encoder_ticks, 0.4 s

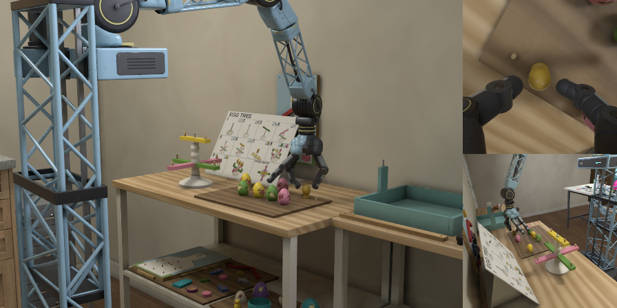R joints 5 76 10 76 -21 29 -114, 812 22 66, 1 0 -100, -64 76 0, 40, tips 0 -33 176, 30 125 157, 0 30 178, -30 124 157. Torso joints 864. Camera -668 -1558 527, 58 80 -16, 81 -59 -1
2105,2912,2167,2917,1809,2380,749,40,0,-33,176,30,125,157,0,30,178,-30,124,157,864

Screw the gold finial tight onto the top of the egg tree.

2103,2936,2165,2899,1806,2373,750,28,0,-26,176,30,125,156,0,24,178,-30,124,157,864
